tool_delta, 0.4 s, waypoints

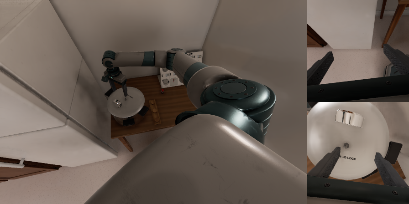R -234 620 506, -4 100 -1, -88 -3 47, 88. L -451 714 -146, -24 75 62, 94 0 35, 128. Base. Head -44 56. Camera 1634, 0 83 56, 100 0 0

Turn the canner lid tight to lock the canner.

R490569505503499408536 L500500500500500500500 B500500500
